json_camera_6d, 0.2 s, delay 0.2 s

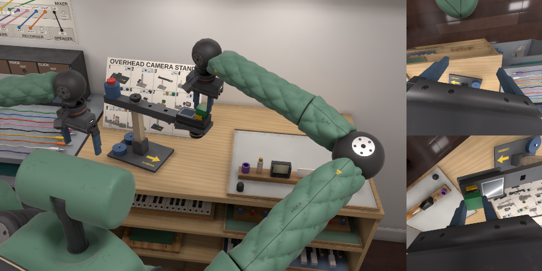R -2 -93 1262, -6 69 72, -90 -35 26, 35. L -373 29 1182, -2 81 59, -89 -28 36, 110. Base. Camera 966, 2 -81 -59
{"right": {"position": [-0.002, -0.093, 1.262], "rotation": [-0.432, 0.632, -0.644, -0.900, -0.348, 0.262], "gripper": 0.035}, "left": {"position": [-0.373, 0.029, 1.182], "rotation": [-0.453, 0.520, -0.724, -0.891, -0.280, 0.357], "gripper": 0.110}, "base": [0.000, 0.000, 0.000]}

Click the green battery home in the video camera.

{"right": {"position": [-0.001, -0.090, 1.261], "rotation": [-0.435, 0.597, -0.674, -0.899, -0.334, 0.284], "gripper": 0.025}, "left": {"position": [-0.373, 0.029, 1.181], "rotation": [-0.453, 0.520, -0.724, -0.891, -0.281, 0.357], "gripper": 0.110}, "base": [0.000, 0.000, 0.000]}
